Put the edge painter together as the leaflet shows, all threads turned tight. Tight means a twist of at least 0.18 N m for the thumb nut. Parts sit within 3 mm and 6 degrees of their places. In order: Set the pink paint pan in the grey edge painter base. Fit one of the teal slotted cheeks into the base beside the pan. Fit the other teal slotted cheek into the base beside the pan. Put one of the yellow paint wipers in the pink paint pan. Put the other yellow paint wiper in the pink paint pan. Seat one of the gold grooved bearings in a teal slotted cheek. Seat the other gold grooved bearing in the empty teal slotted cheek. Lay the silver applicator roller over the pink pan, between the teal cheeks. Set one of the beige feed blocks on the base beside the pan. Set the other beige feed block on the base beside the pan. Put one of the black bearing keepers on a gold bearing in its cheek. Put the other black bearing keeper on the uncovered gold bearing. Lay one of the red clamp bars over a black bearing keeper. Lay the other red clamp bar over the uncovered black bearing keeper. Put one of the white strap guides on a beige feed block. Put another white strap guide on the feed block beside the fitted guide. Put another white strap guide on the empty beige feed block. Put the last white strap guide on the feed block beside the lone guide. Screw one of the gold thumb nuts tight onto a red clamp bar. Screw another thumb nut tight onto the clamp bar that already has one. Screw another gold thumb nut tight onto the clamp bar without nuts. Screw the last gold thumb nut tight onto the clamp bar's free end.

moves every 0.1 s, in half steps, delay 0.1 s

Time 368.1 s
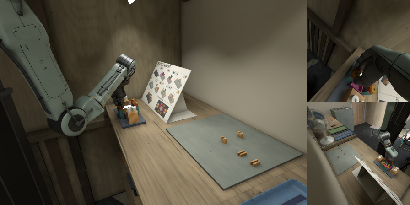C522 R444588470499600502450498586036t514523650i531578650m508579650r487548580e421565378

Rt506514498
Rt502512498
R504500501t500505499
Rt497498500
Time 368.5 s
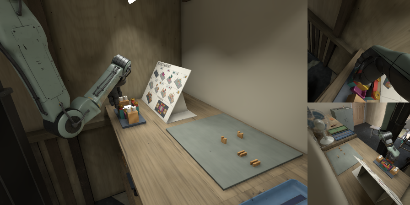C522 R440588470499600502450497586022t523537648i530579650m508579650r487548580e420565378

Rt496496501
R503500499t496495501
Rt496495501
Rt496495501
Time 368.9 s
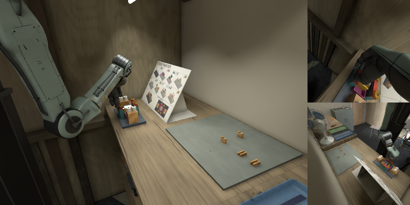C522 R441588470499600503450497586023t522536648i530579650m508579650r487548580e420565378

Rt495494500
Rt495494500
Rt494494500
hold
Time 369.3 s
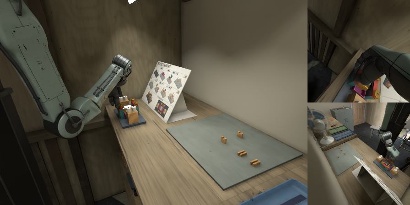C522 R441588470499600502450497586026t521533648i530579650m508579650r487548580e420565378

hold
R515500461t494496501
R529502430
R539502462t499500500
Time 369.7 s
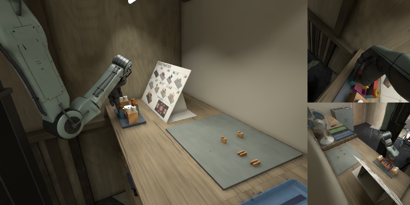C522 R443588464499600503450497587030t516529649i530579650m508579650r487548580e418566373

R548502513t503504499
R564504529m499489498
R563504525t503502500m499486497
R517502533i498491498m500491497
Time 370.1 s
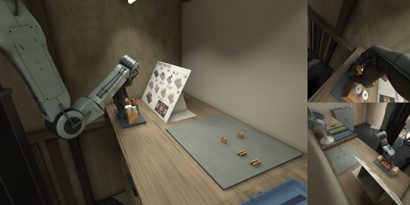C522 R451588465498600503449496586035t518532648i533588652m508584651r487548580e423565378

R460498540i498487497m500499499
R445496520t500501500m500503501
R458498495i500499500
R462500488t503503500i500502501
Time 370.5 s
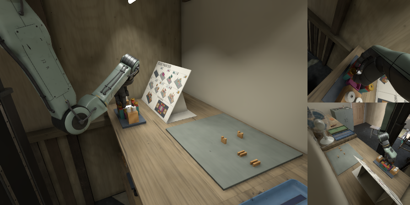C522 R448588471499600502450498586028t517530649i530577649m508577649r487548580e424564381

R464502486t507507499
R484502459t508511499
R509504438t506512498
R533502469t501504500
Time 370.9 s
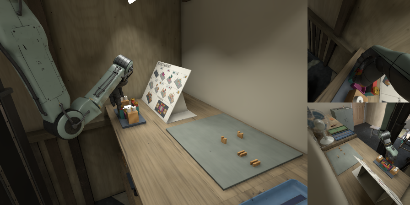C522 R443588464499600503450497586027t521533649i530579650m508579650r487548580e418566373

R551500512t498499500
R567502528m499492498
R563504525t498498500m498487496
R517502533i498490498m499491497
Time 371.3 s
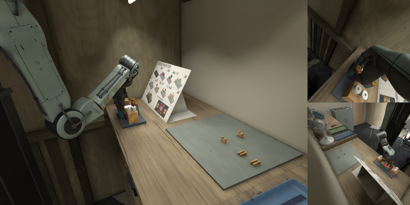C522 R452588466498600503449497586033t520534648i533590652m508581651r487548580e424564380

R462500540i498486497m500499499
R447496521m500502501
R458498495i500500501
R462500488i500502501
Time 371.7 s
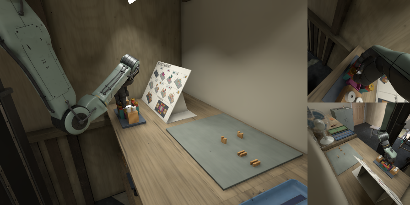C522 R448588471499600502450498586029t515529649i530576649m508578649r487548580e422565380

R463500486t507506500
R483502461t508510499i500501500
R509504438t506511499
R535502469t501503499
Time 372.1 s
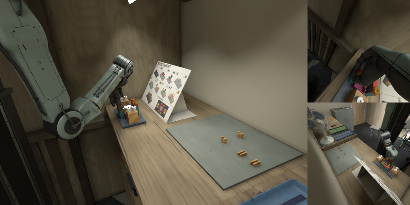C522 R443588464499600503450497586027t521533649i530579650m508579650r487548580e418566373

R552500515t499499500
R567502528t498498500m499492498
R563504525m499487496
R519502533i497491498m500492497
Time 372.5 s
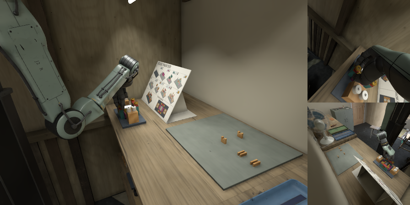C522 R452588466498600503449497586033t520534648i534591652m508581650r487548580e424564380

R464498541i497486498m500499500
R447496521i499493499m500502501
R458498495i500499500
R462500488i501502500
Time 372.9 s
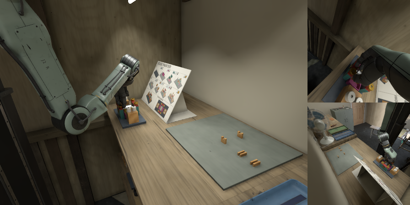C522 R448588471499600502450498586029t514529649i530577650m508578649r487548580e422565380

R465500491t506507499m500501500
R495502490t509511499
R527502488t507513499
R530500493t504510499
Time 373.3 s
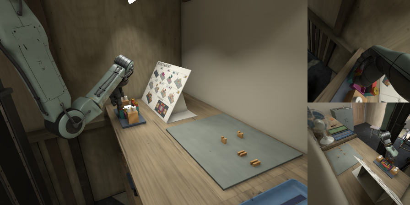C522 R445588468499600503450497586029t521531649i531579650m508579650r487548580e421565378

R516500497t501506499
Rt499504499
R500500500t497502499
Rt497501500
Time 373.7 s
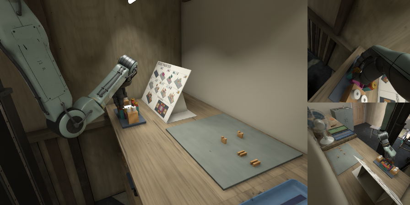C522 R448588467499600503450497586023t524537648i531579650m508579650r487548580e422565378

Rt496500500
Rt497498500i500497500m500497500
R502498501t497498500i500496500m500495500
Ri500496500
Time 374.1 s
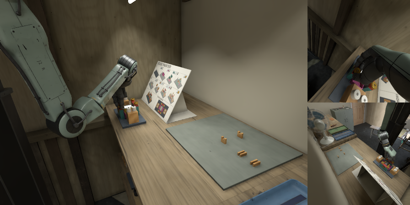C522 R447588467499600503450497586024t521535648i531579650m508579650r487548580e422565378

R500500500i500496500m500495500
Rt500499500i500496500m500495500
R500502500i499500500m500501500
R501502498500512500500t501510498i499496499m500496498r500500499
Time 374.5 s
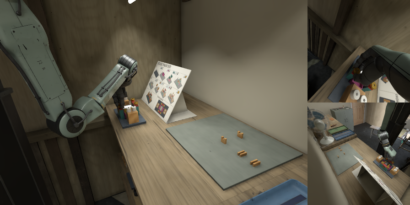C522 R447588468499600503450497586021t519534648i531574650m508573650r487548580e422565378

R501502498500532500500t502520495i498492497m499492496r500500496
R499500497500544500500t502523493i498489496m499490495
R498500499500548500500t503522493i498489496m499489495r500500496
R500500500503550499500r500500497
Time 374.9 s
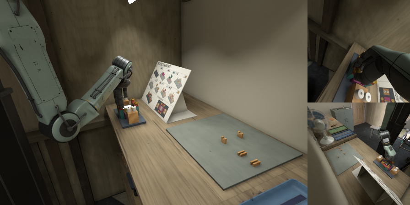C522 R448588467499600502473497596016t517538648i530573649m508573649r487548576e418566374

R500498500503550499500t506523492i498489496m500489495r500500497
R500498500501548498500t507516495i498492497m500492497r500501497
R502498501501548498500t508517494m500491496r500501497
R502498501501550498500t508520494i498491497m500489496r500501497
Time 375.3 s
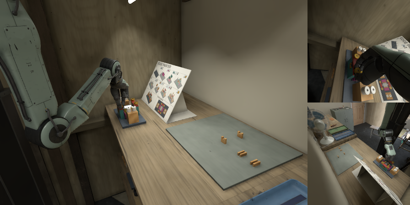C522 R447588467501600503515497599015t516539647i531572649m508572649r487549571e412566365

R502498501500550500500t509523492i498489496m499488495r500501497
R502498501502550501500
R502500501503550499500r500501498
R502500501501550498500t510523492r500502499
